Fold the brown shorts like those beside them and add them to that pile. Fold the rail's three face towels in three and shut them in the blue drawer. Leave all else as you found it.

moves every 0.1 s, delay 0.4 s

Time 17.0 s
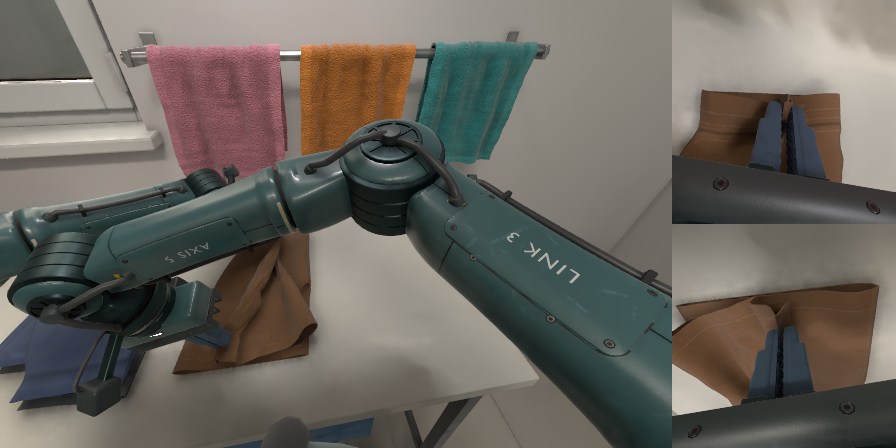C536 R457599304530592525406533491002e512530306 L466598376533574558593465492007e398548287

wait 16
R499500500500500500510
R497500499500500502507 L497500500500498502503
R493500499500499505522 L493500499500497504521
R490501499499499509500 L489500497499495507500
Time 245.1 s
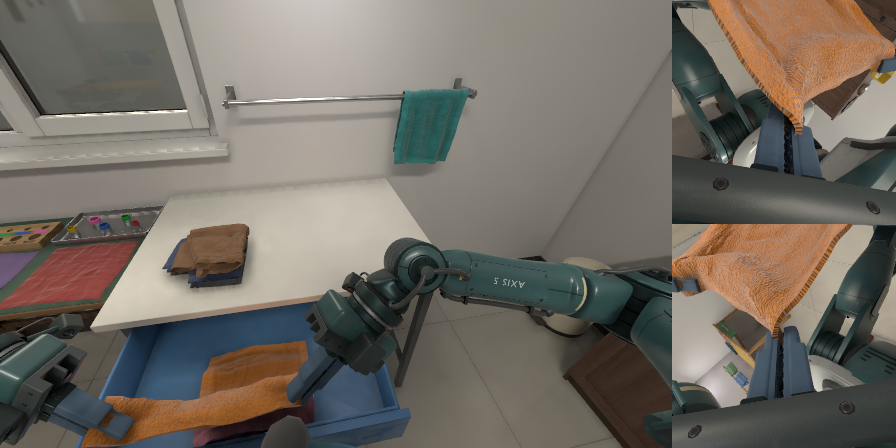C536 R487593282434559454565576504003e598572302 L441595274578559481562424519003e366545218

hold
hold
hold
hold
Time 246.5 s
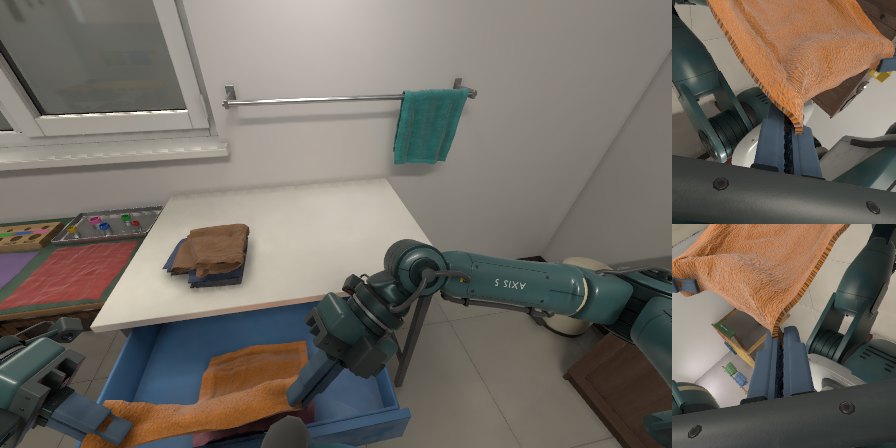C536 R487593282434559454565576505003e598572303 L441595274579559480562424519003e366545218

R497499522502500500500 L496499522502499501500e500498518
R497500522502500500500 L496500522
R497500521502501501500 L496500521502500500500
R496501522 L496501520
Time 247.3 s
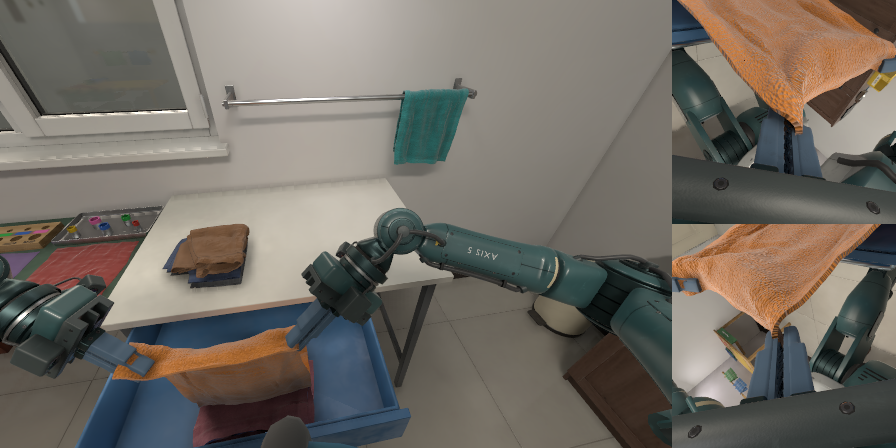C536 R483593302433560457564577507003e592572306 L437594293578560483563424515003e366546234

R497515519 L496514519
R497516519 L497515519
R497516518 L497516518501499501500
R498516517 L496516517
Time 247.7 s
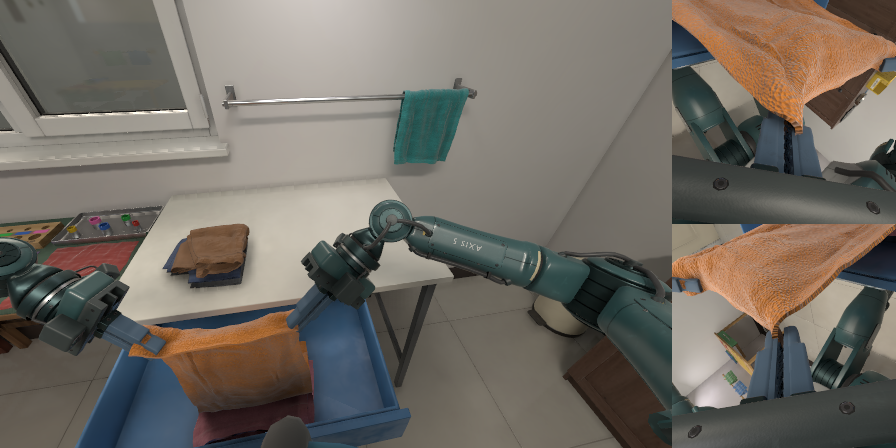C536 R482596309433560457564577508003e590572307 L436597300578560483563424515003e367547240

R498516518501500500500 L496515518
R497515518 L497515518
R497515518 L497515517501500500500
R498515516 L497515516e507504515
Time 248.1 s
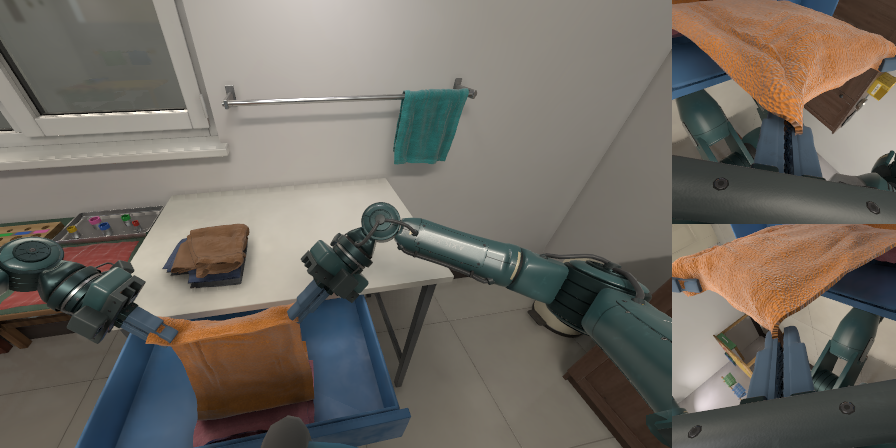C536 R480604317433561457564576508003e585575308 L434605309577561484563424514003e370550248

R498516516501501500500 L497516516
R498516516 L496517517
R498517516501500501500 L496517516501500500500
R498517516 L496517516
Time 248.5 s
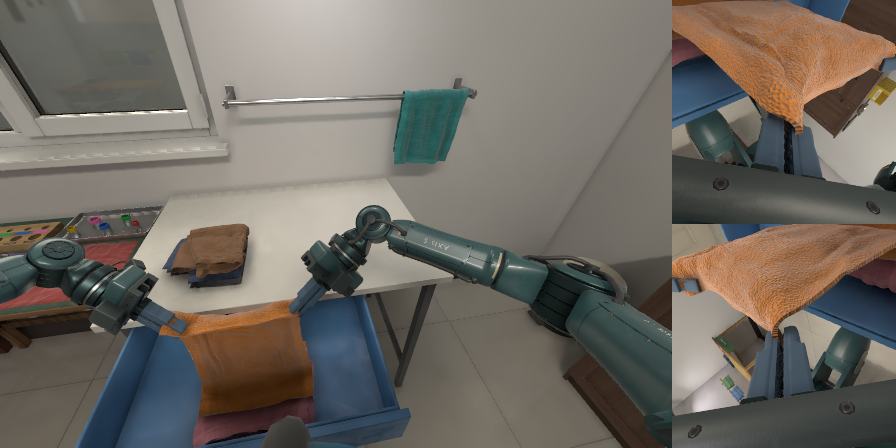C536 R479609324433561458564576509003e582576309 L433610315578561484563424514003e372552254

R498517517501500500500 L497517515501500501500
R498516516 L497517515
R498516516501501500500 L496516516
R498515517501501500500 L496515517501500500500
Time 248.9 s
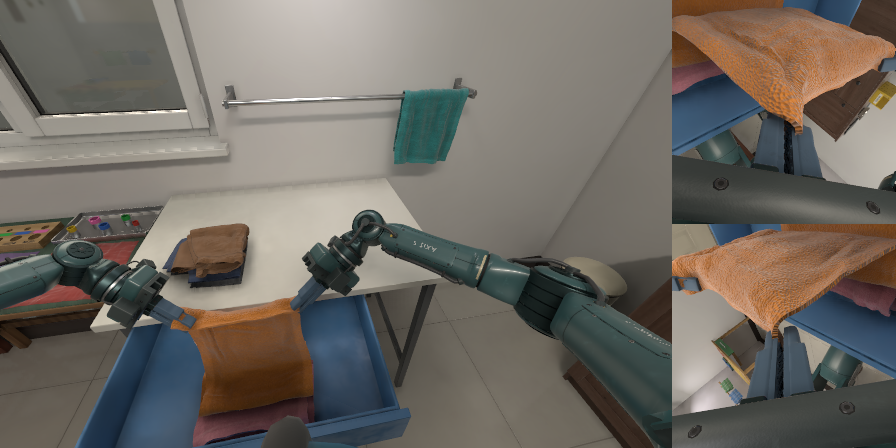C536 R478616331432561458563577510003e577579309 L432617322578561485563423513003e376555261

R498513518 L496513517
R497511518501500500500 L496512517
R498509518 L496509517
R498507516 L497507516
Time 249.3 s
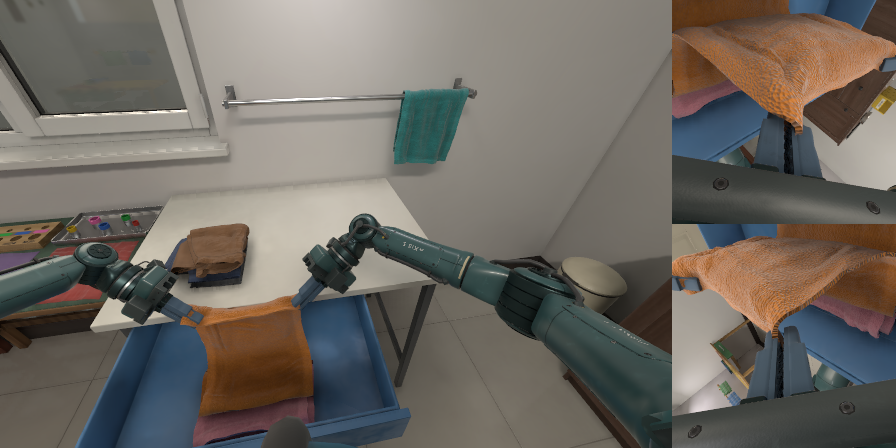C536 R477623337432561459563577510003e571580310 L431624329577562485563424512003e381560267

R499505513 L497505513
R499503509 L498504508
L499502504
hold
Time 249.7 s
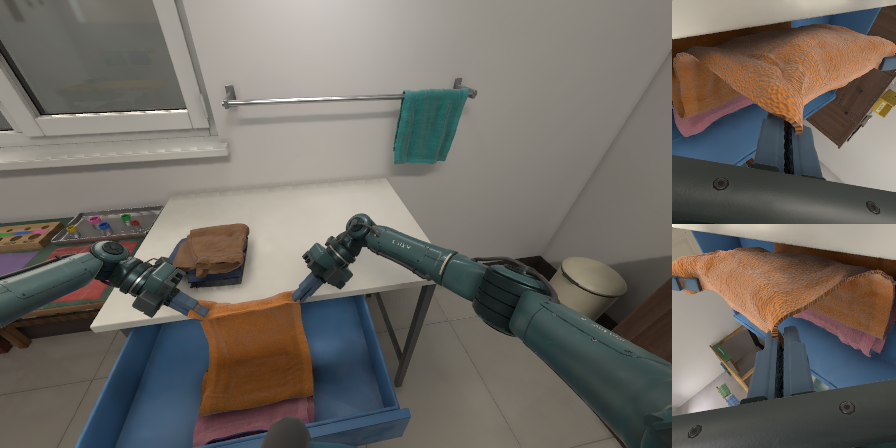C536 R476628345432561459563577511003e563580311 L429629336577562486563423512003e388564274

R501500500
L499499500
hold
hold
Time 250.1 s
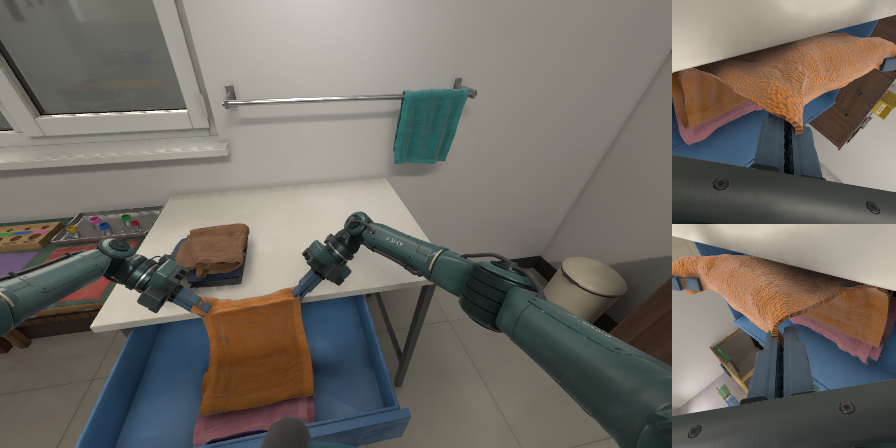C536 R475629348432562460563577511003e558579312 L429630339577562486563424512003e393566278

R500505500 L498503502
R500511500 L498507503500499500500
R500514497 L499511500
R501515494 L500512496
R503514487 L501512488501500500500
R504512482 L502511482
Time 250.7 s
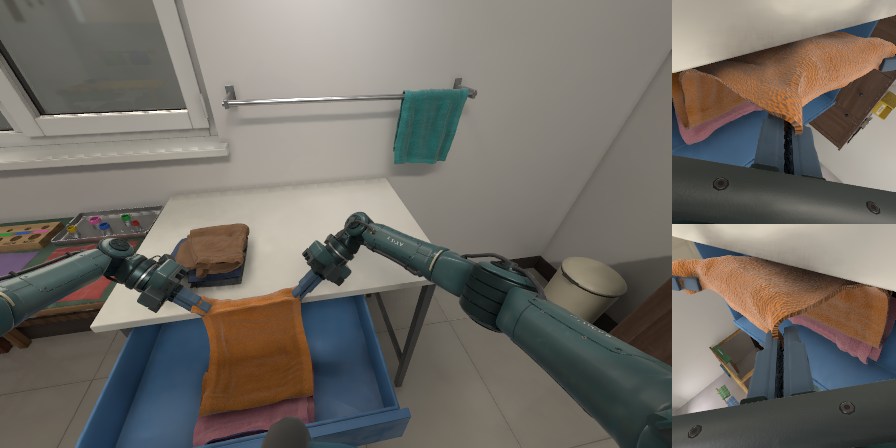C536 R475630348432562460563577511003e558579312 L428630340577562486564424511003e393566279

R504510480500500499500 L503510479
R504509481 L503509480
R504509481500500499500 L503508481499500501500
R504509481 L503509480
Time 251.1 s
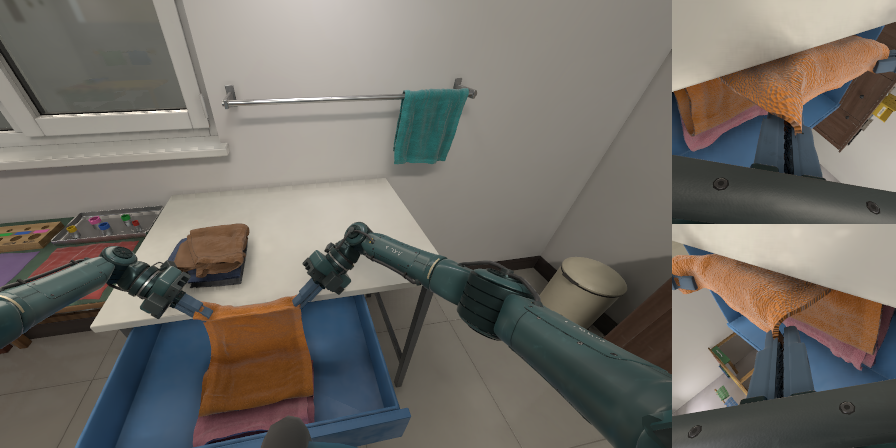C536 R475635345432562460563577511003e558582310 L429635338577562487563423512003e393569277

R504509481500500499500 L503509481500500501500
R504510481 L502509481500500501500
R504510481501500499500 L502510481500500501500
R504511482 L503511481501500501500
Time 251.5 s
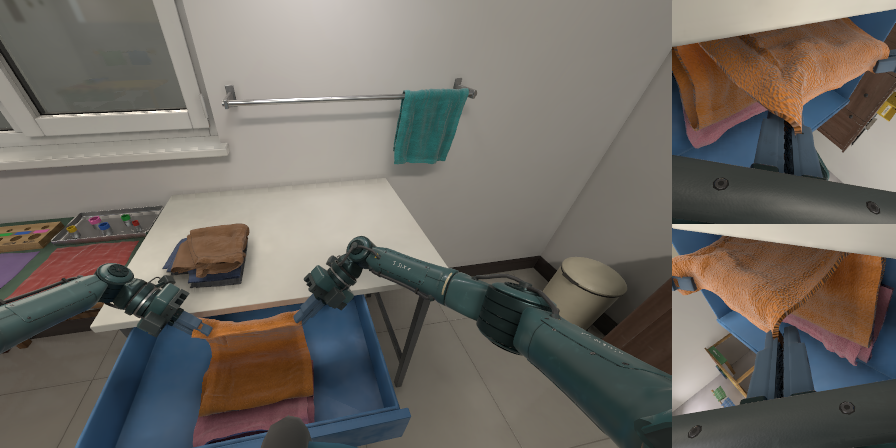C536 R477639337433562460564576511003e565586307 L430639330577562487564424512003e387569270

R503512483502500499500 L503511482501500502500
R503512484502500499500 L502512483501500502500
R504513484502500499500 L502513484502500501500
R504514485502500499500 L502514484502500501500
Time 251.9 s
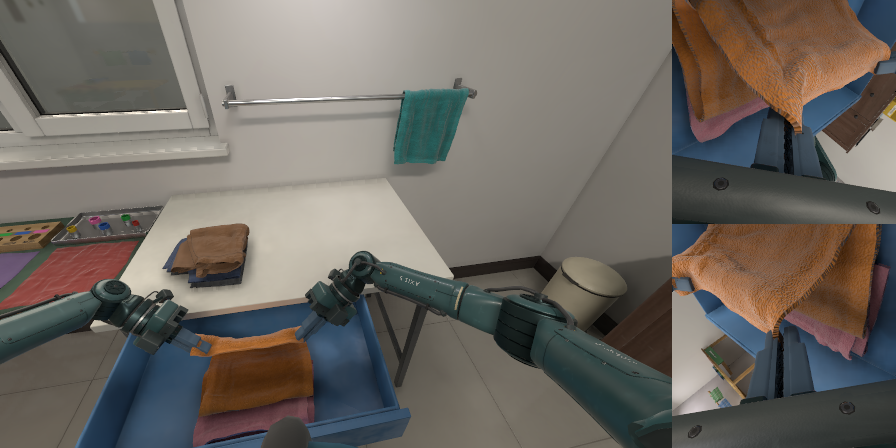C536 R478643329433563460564576512003e571589304 L432643322576563487564424512003e383570265

R503515486502500499500 L502514486502500502500e496500492
R503516487503500499500 L501516487502500502500e498502495
R502515490503500499500 L501515490503500501500e499503495
R502514492503500499500 L501514491503500501500
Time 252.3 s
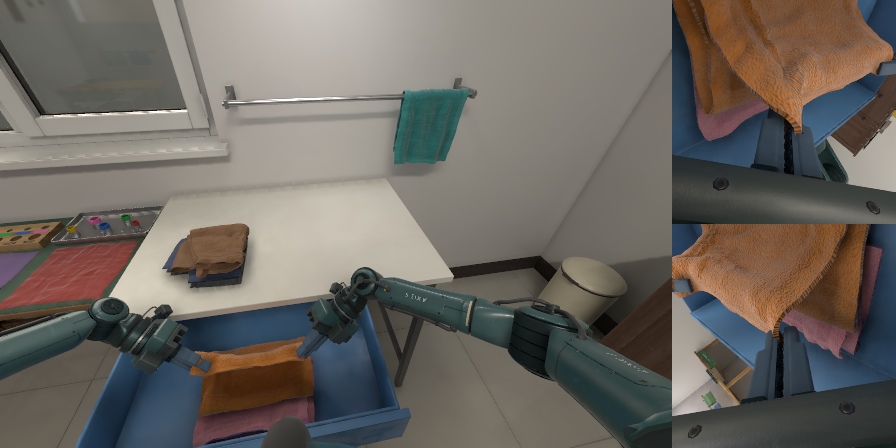C536 R480648322434565462565575514003e575591301 L433648315575565488566425510003e380571259

R502511494 L501511493502500502500
R502508496 L500507496
R501504498501500500500 L500504498
hold
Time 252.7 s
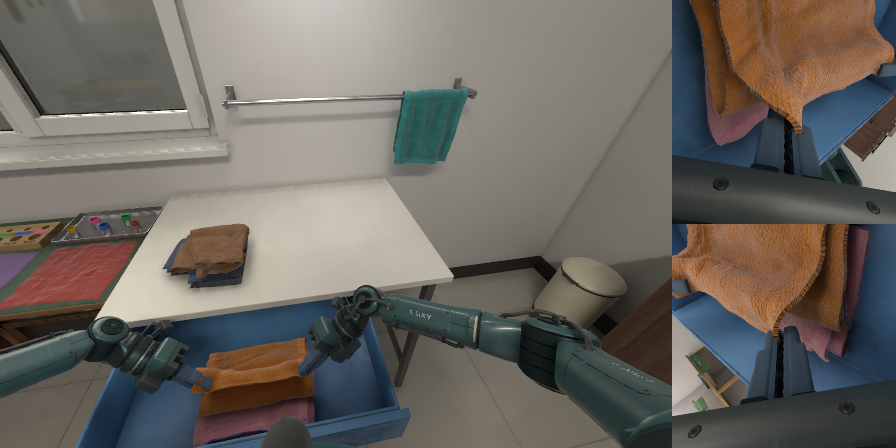C536 R481655316434567465566574517003e577594298 L434655310574567490567426508003e379572257

hold
hold
R501501499500500499500 L500500497
R502502498 L500501495501501500500
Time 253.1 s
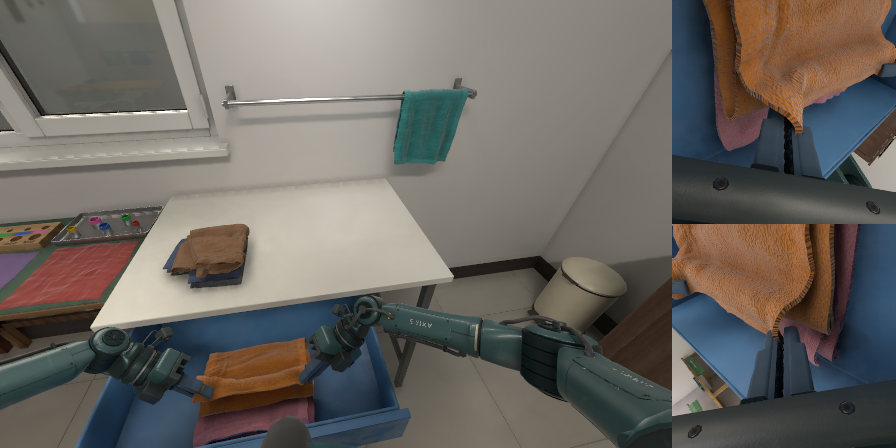C536 R481659314434567466566573518003e578595297 L434659308573568492568427507003e379573255

R502502496 L500503494
R502503495 L500503495
R502503495 L499502494
R502503495 L499502495
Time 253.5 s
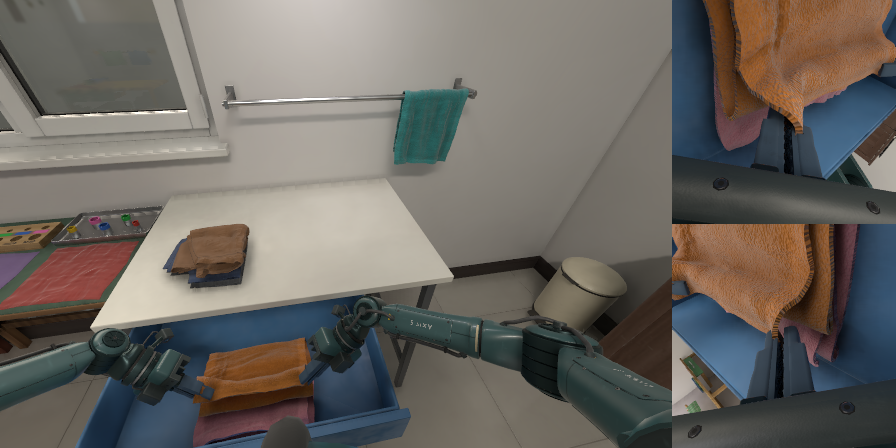C536 R481659314435568466566573518003e578595297 L435659307573568492568427506003e379573255

L499502497
hold
R501500500
hold
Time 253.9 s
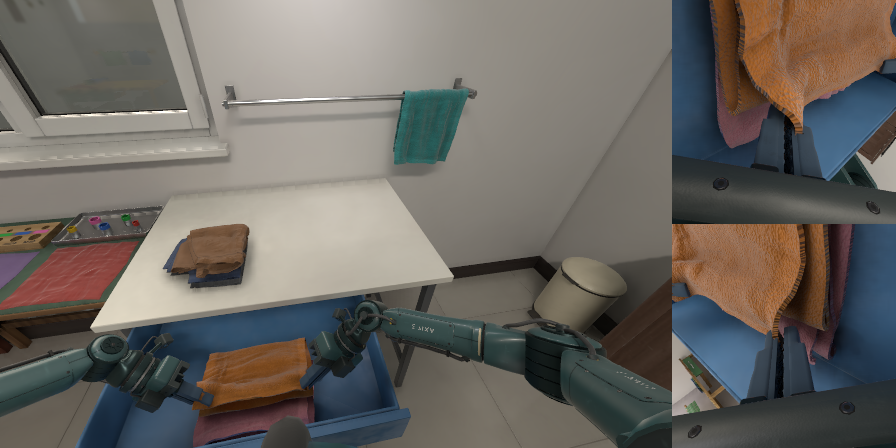C536 R482660312435568466566573518003e579595296 L435660304573568492568427505003e378573254

R501500500500500499515 L499500500499500500515
L498500499
R501499499
hold
hold
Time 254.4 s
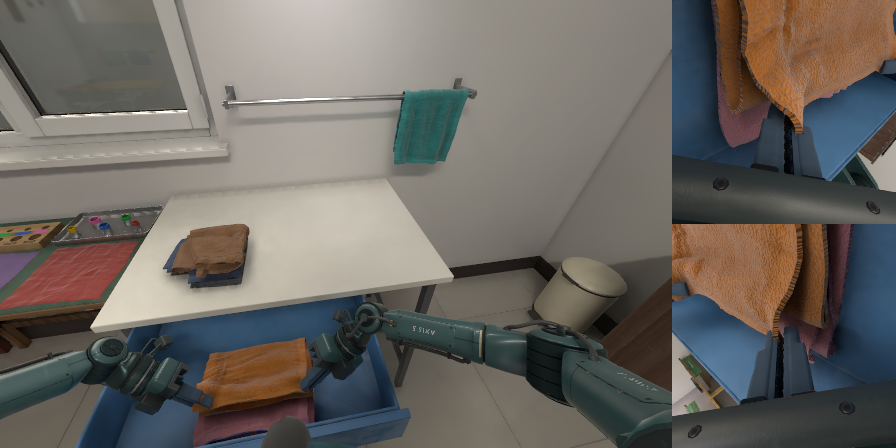C536 R482660311435568466566573518004e579596296 L435660304573568492568427505003e378574253

hold
hold
hold
R501500497 L500500498
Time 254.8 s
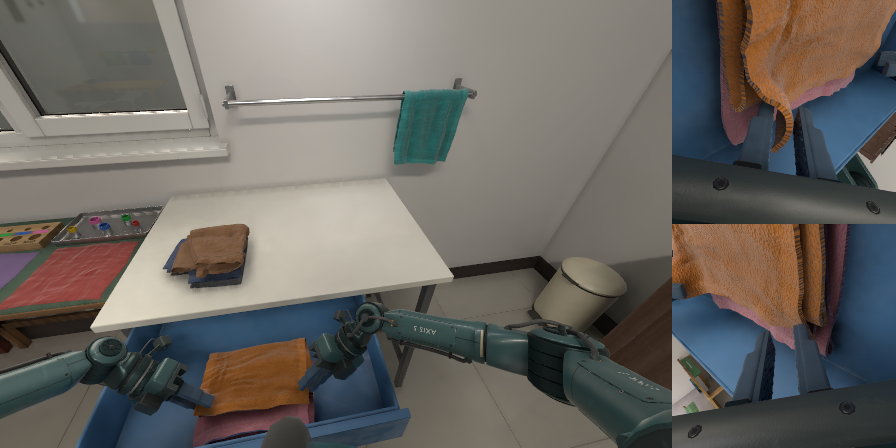C536 R482660311435568466567572518018e580595296 L434660304573568491568427506018e378574253

R504500495500499501500 L498499494
R510498493 L493497490
R514495493 L490495489
R514492495 L489492490
R513490497 L489490493
R511487499 L489487495
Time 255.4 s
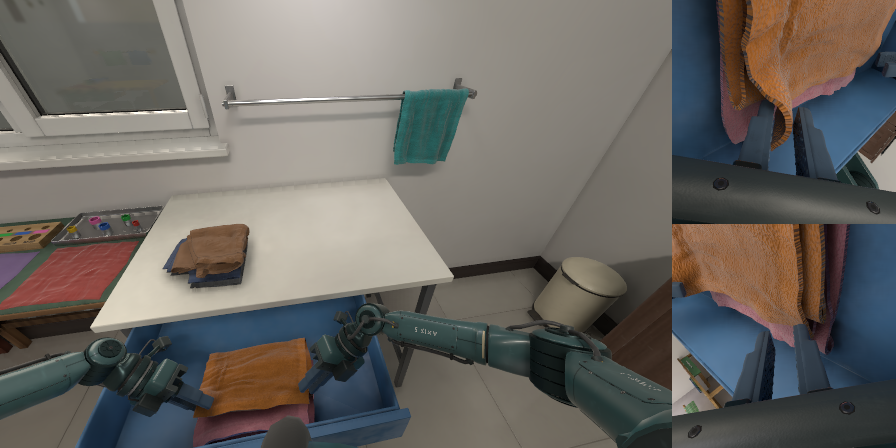C536 R483660310435568466566573519018e580595295 L434660303573568491568427506018e378573252

R511485499 L489485495
R510484500 L491484496
R510484500 L491485497500500501500
R509484501 L492484498
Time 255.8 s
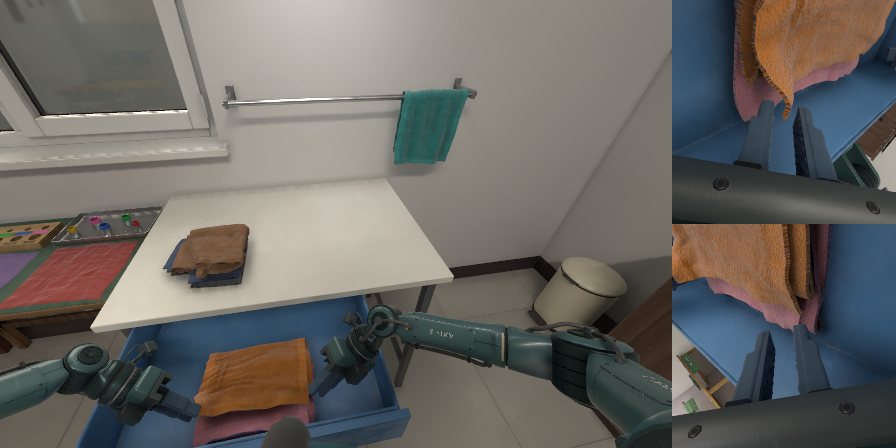C536 R489656308435568466566573519018e588593294 L429656298573568491568427506018e374569247

R508484501 L493484498
R507485501 L493484499
R506484501 L493484499
R506484501 L494484499e496489496
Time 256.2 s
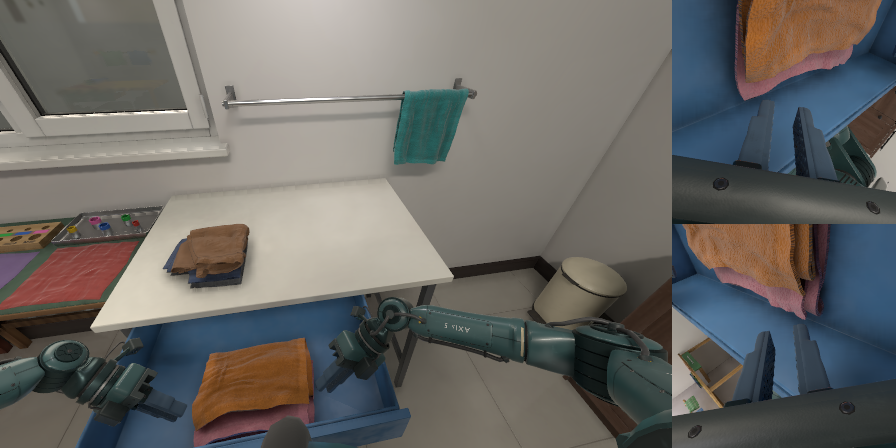C536 R493651308435568466566573519018e593590294 L426651297573568491568427506018e372566244

R506483501 L494484499
R505485501 L495484499
R503486500 L496486499
R503490500 L498490500
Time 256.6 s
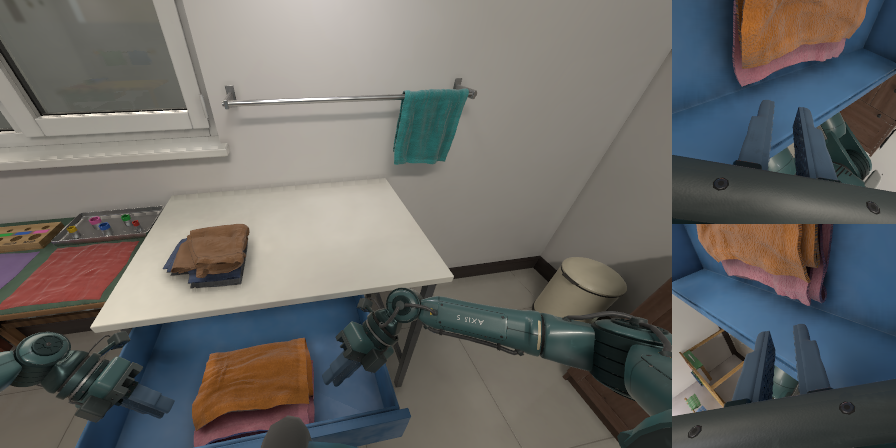C536 R496644308435568466566573519018e597586294 L423644296573568491569428506018e370562241

R502493500 L499493500
R501497500
hold
L500500500
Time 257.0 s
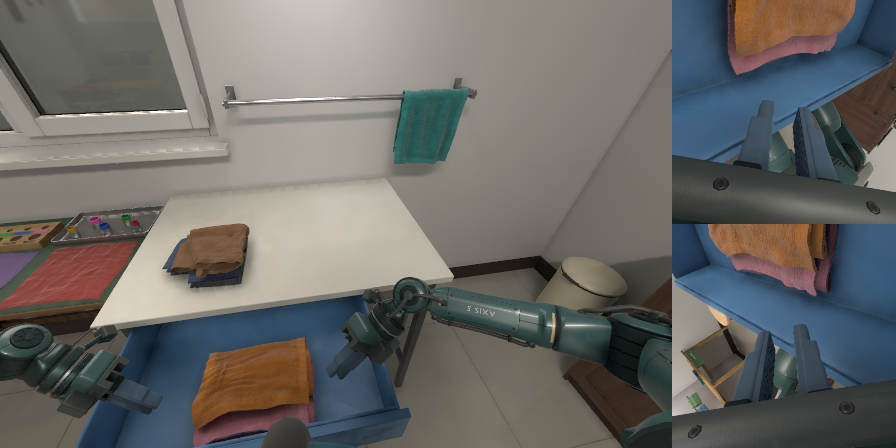C536 R498637309435568466566573519018e599583294 L420637296573568491569428506018e369558238

hold
R500498500501500500506 L500498500500500500505
R505488502504500501500 L502489500503500500500
R510477504507500502512 L504477500508500500512
R516465505512500503500 L506465501512500501500
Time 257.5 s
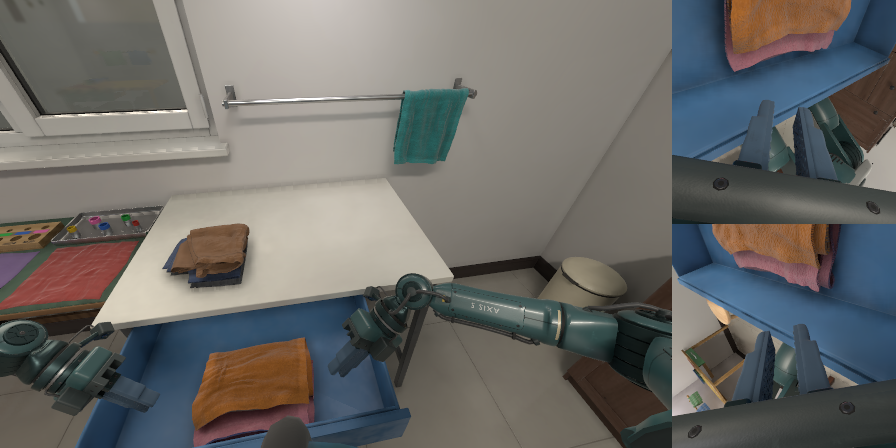C536 R499635309435568465566573519018e600582294 L420635296573568491569428506018e368557237

R519459506515500503508 L508459502515500502508
R518460507516500503500e527472488 L509460504516501502500
R515466508516500503500 L510466506516501501500
R513470511516500503500 L510470511517500502500
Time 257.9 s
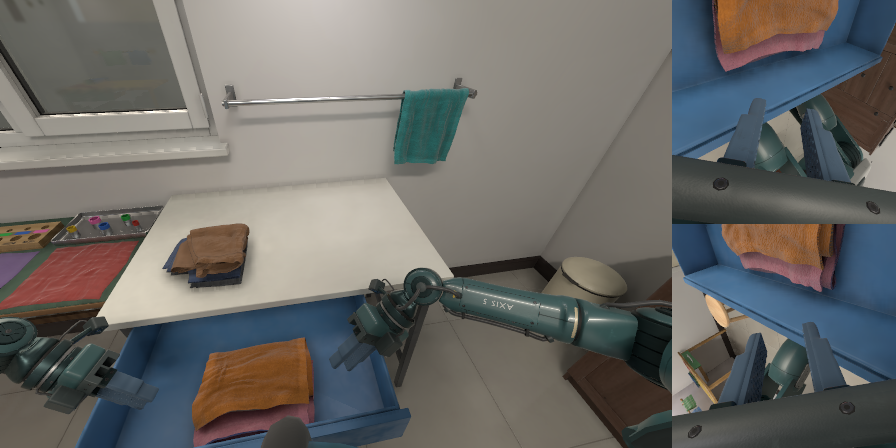C536 R503627310433569472564573526034e606577292 L422627296572569498569428499033e367553232

R512472516517500503500 L511472516518500502500
R510474522517500503500 L511473522517500503500
R508475526517500503500 L511475527517500503500
R506477530517500503500 L511478531517500502500
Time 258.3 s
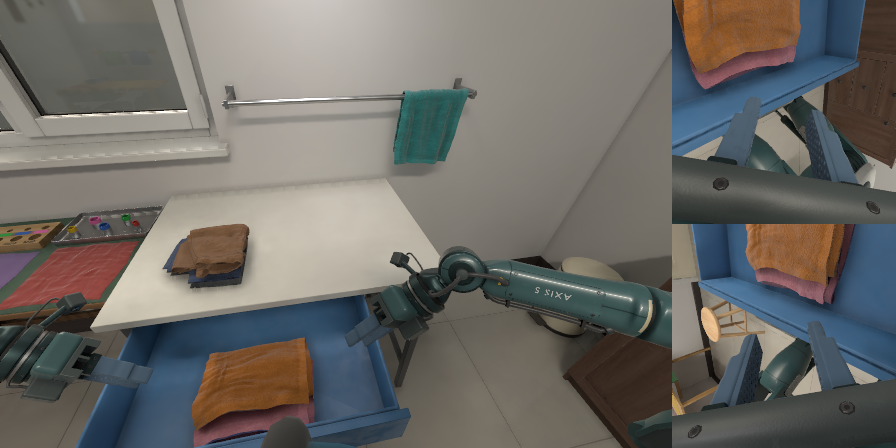C536 R509613313430570487561568541040e614569288 L425613298570570512571431484040e366548224

R505480531517500503500 L510481533517500502500
R503484534517500503500 L510484536517500503500
R501488535517500503500 L509487537517500503500
R498492535517500503500 L509492537517500503500
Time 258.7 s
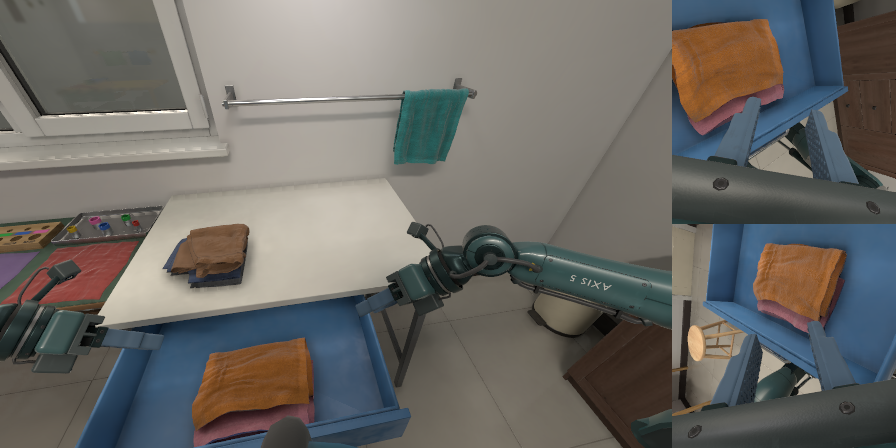C536 R513602323427568504558559556040e619563284 L429602308567568530574441468040e366547222

R496496534516500503504 L508496536516500502504e503504523
R494498537515500503500 L507498539516500502500
R494499539515500503505 L506498542515499503503
R494498541514501502500 L505499543514499503500
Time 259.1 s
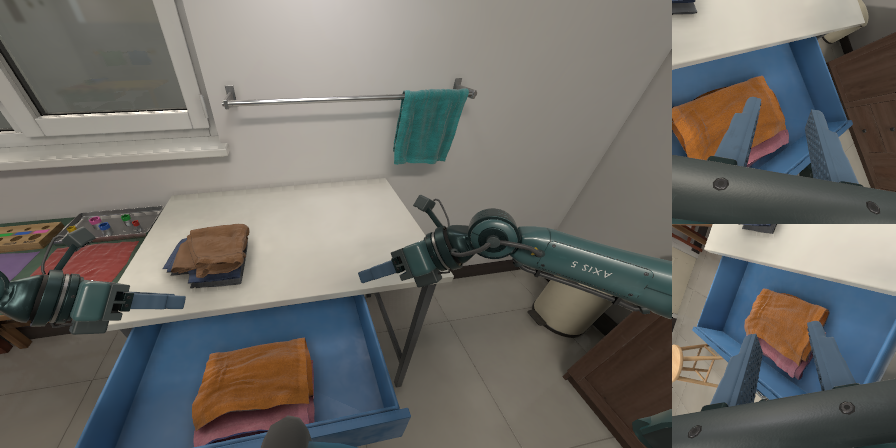C536 R513596337424561520555546570040e619563285 L433596323565561545576454454040e366549229

R494498544514501502500 L505498546514500502500
R493498548515500503500e480510517 L504499549515500502500
R492499549514500503505 L504499550514500502505
R492498552515500503500 L503498554515500503500
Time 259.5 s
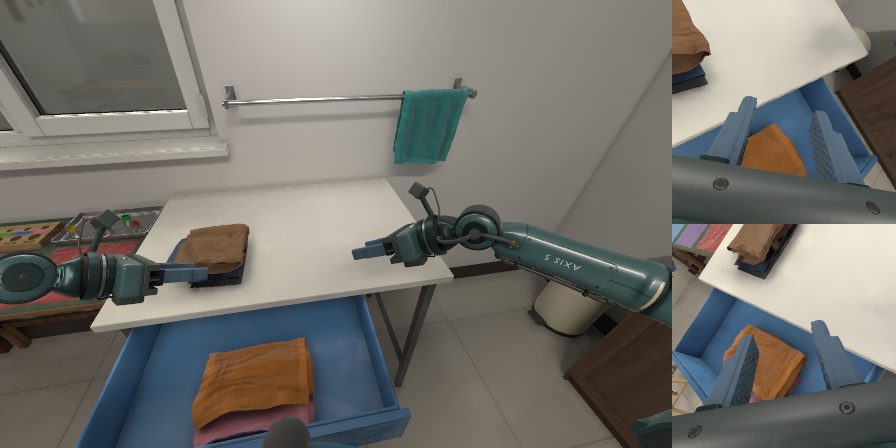C536 R511595353421552533553532578046e615567288 L436595339562552558578468446047e368551239

R492498552514500503500 L502498555514499503500
R493499549513501502500 L501499551513499502500
R493498544511501502503 L501499546511500502500
R494499534509500502500 L500500535508500501500e523517522
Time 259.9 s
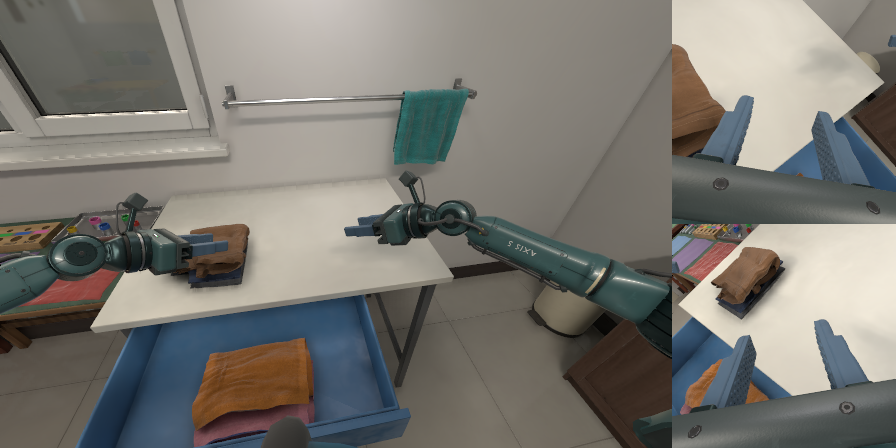C536 R507594373419541543552517583051e606572295 L438594360561541568578483440052e373559253

R496499524506500501500 L500499525506499501503e517510516
R498500512503501500500 L499500512e509506507
L500500503501500500500e503502502
R500500500 L499500500
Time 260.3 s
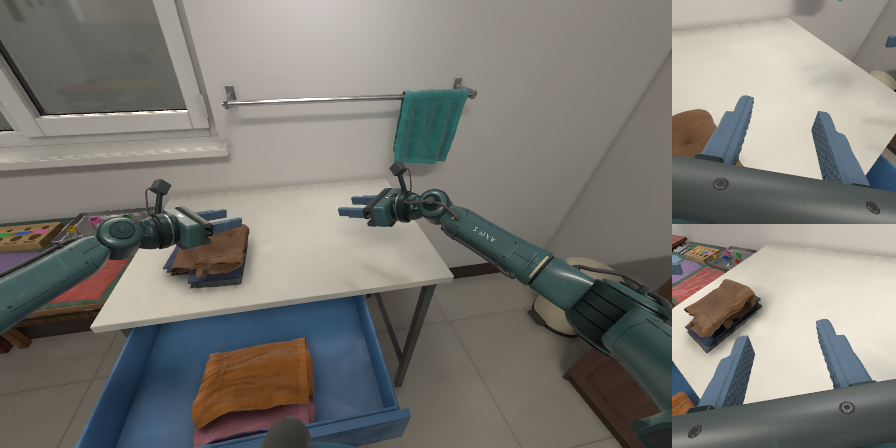C536 R504594393418530549552504585054e592578302 L439593381559530574579497438052e384570266

hold
hold
hold
B500499500
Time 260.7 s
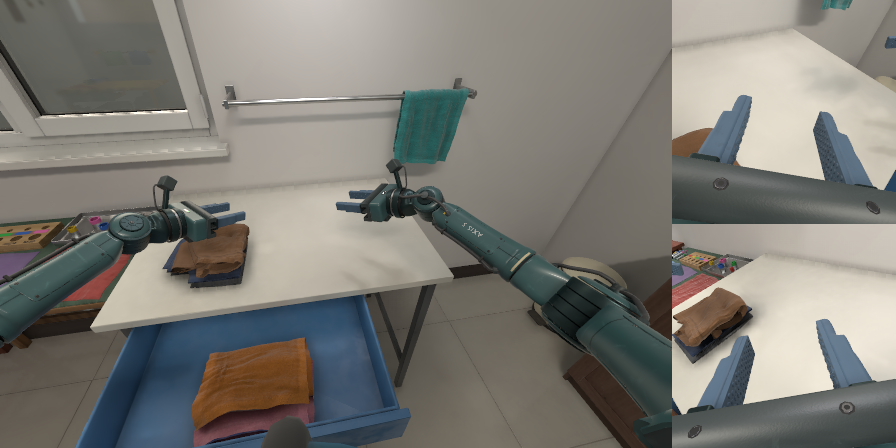C536 R503593397418528551553500585054e586580305 L439593386559528576579499439055e389572271

B500497500
B501495500
B502492500
B502488500
B502485500
B502483500
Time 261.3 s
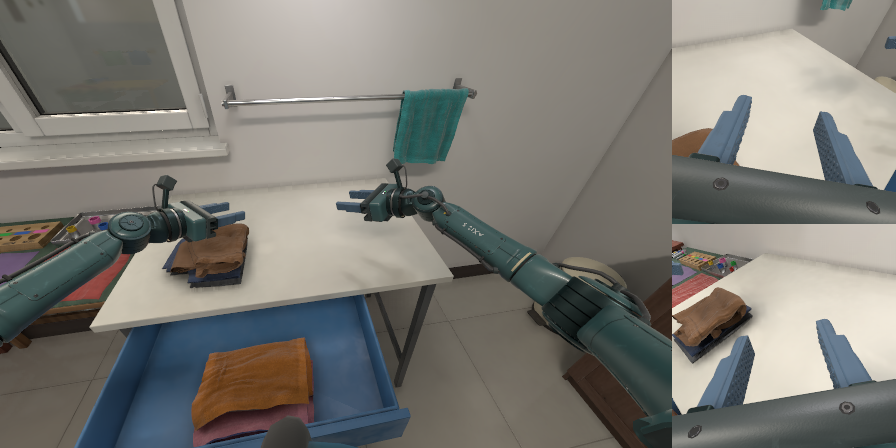C536 R503593397418528551553500585054e586580305 L439593386559528576579499439055e389572271

B503480500
B504477501
B504475501
B504473500
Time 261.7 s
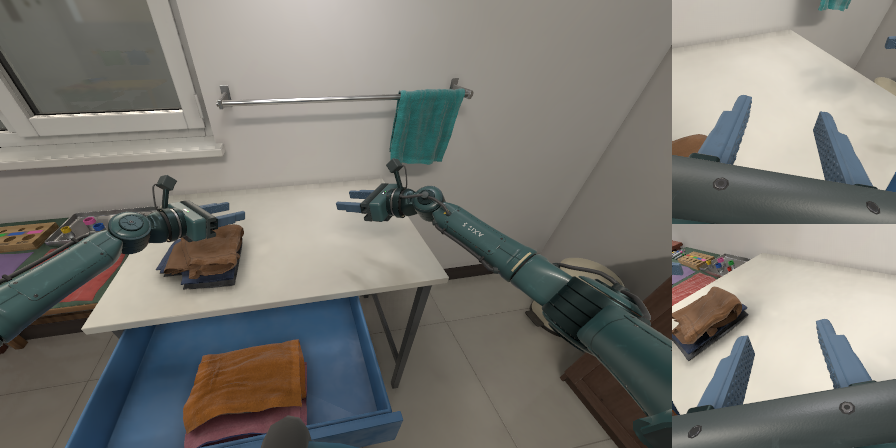C536 R503593397418528551553500585054e586580305 L439593386559528576579499439055e388572271

B505471500
B505469501
B505467501
B506465500
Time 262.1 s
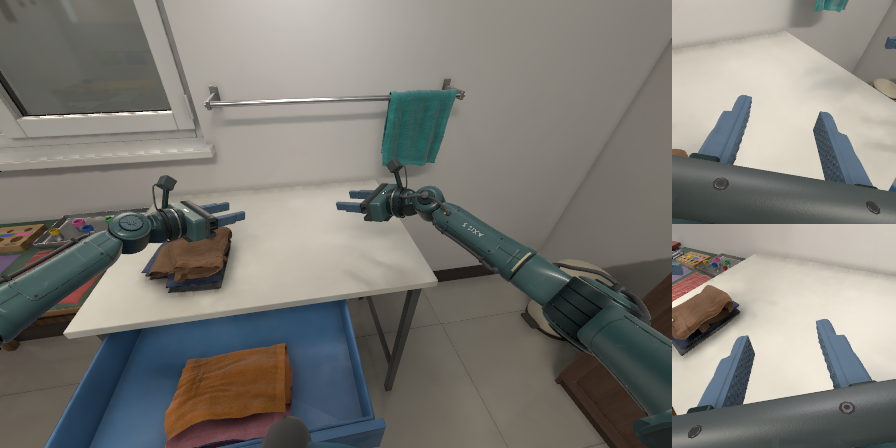C536 R503593397418528551553500585054e586580305 L439593386559528576579499439055e388572271

B506463500
B506462501
B506461501
B506460500
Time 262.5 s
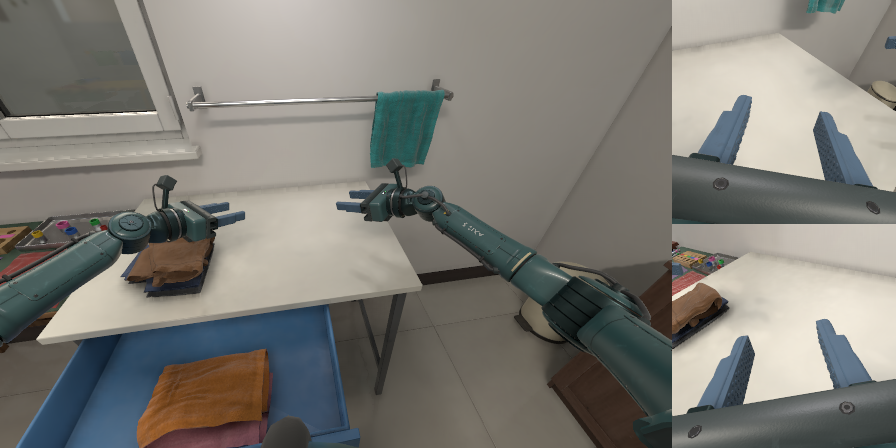C536 R503593397418528551553500585054e586580305 L439593386559528576579499439055e389572270

B506460500
B507459501
B507459501
B507459501
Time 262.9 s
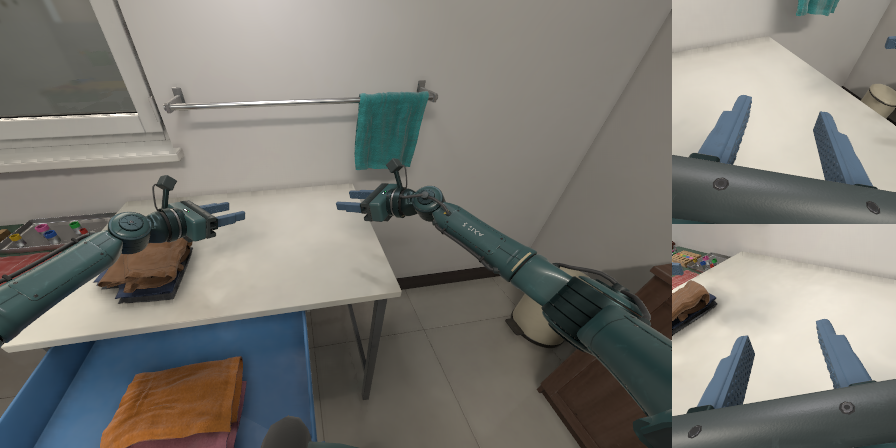C536 R503593397418528551553500585054e586580305 L439593386559528576579499439055e388572271

B506459500
B506460500
B506460500
B506462501
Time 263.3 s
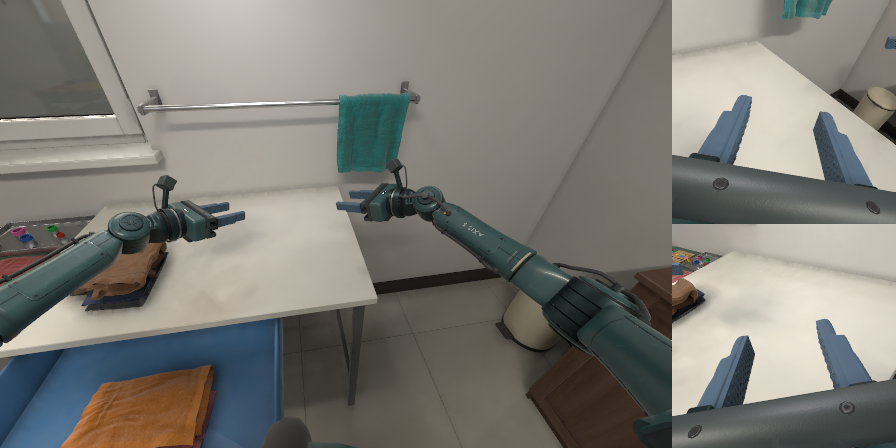C536 R503593397418528551553500585054e586580305 L439593386559528576579499439055e388572271

B506463501
B506463501
B506465500
B505467500
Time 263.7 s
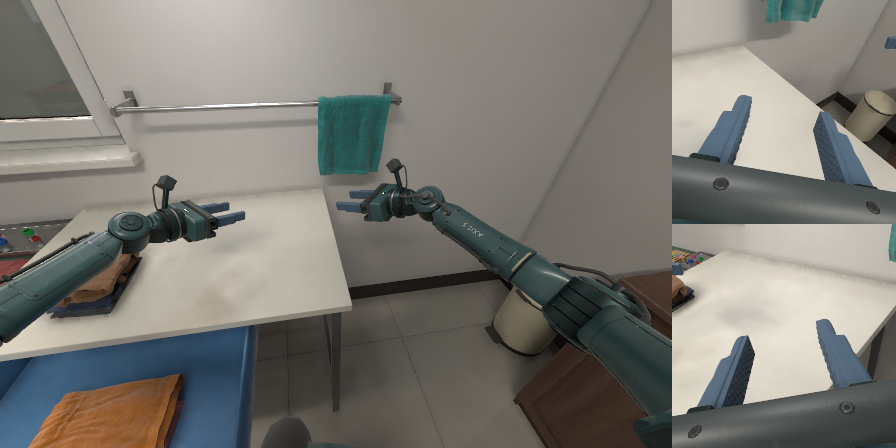C536 R503593397418528551553500585054e588580305 L439593386559528576579499439055e390572271

B505469500
B505471501
B504473501
B504475501
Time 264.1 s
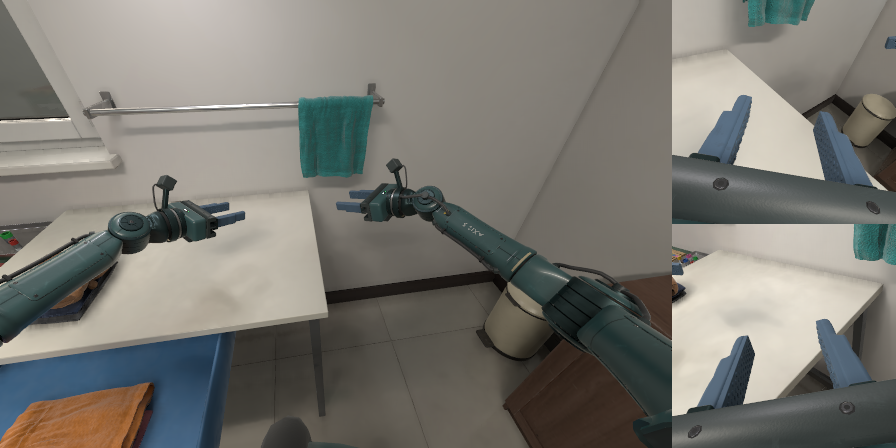C536 R503593397418528551553500585054e586580305 L439593386559528576579499439055e388572270

B504478500
B503480500
B502483500
B502486500
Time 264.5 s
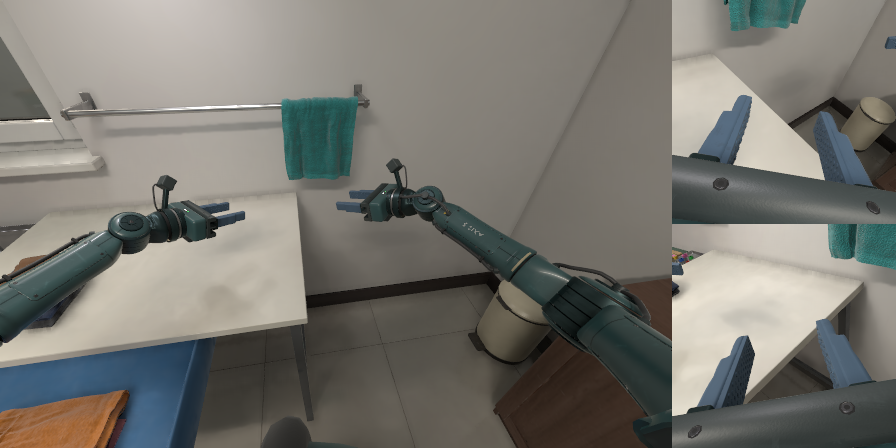C536 R503593397418528551553500585054e586580305 L439593386559528576579499439055e388572270

B502489500
B502491500
B501494500
hold
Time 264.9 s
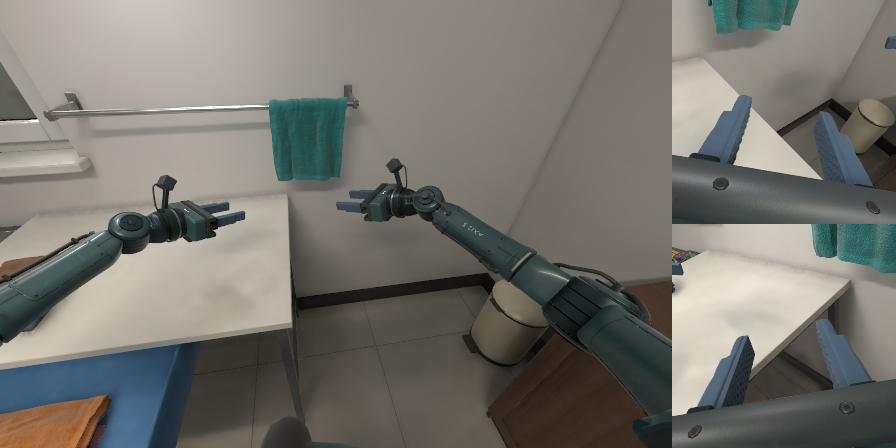C536 R503593397418528551553500585054e586580305 L439593386559528576579499439055e388572270

B505499500
B517499500
B531497501
L500503503500500500500 B544496501
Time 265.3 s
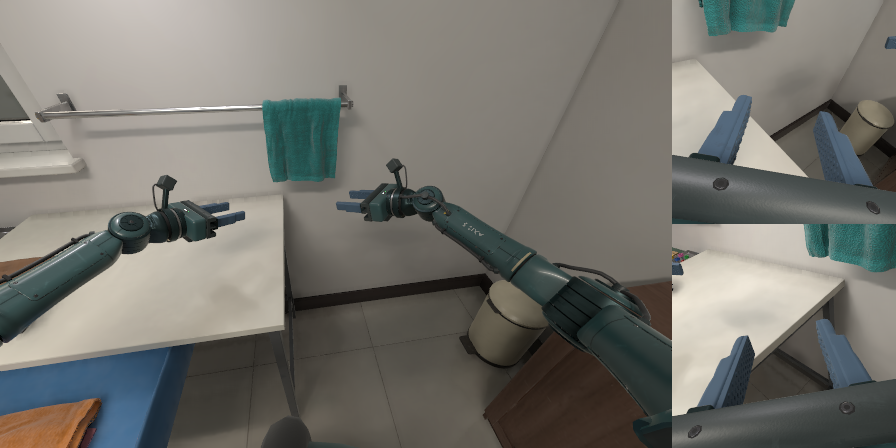C536 R503593397418528551553500585054e586580305 L439593386559528576579499439055e388572270

B554495501
B560494500
B563494500
B561494500
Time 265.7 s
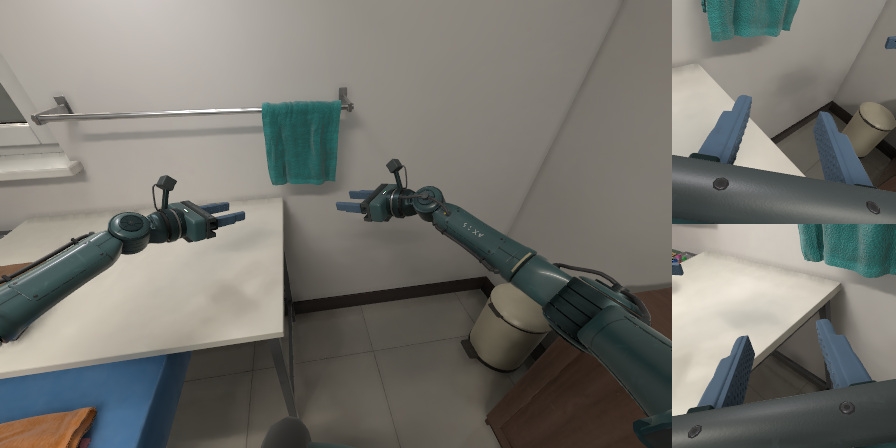C536 R503593397418528551553500585054e586580305 L439593386559528576579499439055e388572271

B557495501
B550495501
B539496501
B527497500
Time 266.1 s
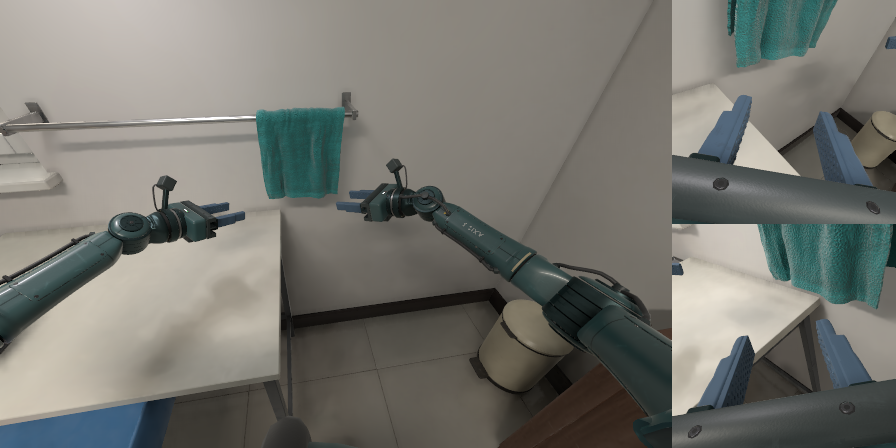C536 R503593397418528551553500585054e586580305 L439593386559528576579499439055e388572270

B512499500
hold
hold
hold
